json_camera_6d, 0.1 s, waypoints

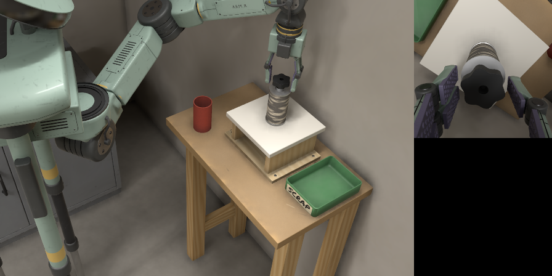R 196 -155 1400, -2 71 70, -95 -24 22, 57. Base. Camera 1897, 2 -71 -70
{"arm": {"position": [0.196, -0.155, 1.400], "rotation": [-0.323, 0.657, -0.681, -0.946, -0.241, 0.217], "gripper": 0.057}, "base": [0.000, 0.000, 0.000]}

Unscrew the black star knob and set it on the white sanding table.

{"arm": {"position": [0.196, -0.155, 1.400], "rotation": [-0.862, 0.341, -0.376, -0.507, -0.611, 0.608], "gripper": 0.057}, "base": [-0.001, 0.000, 0.000]}
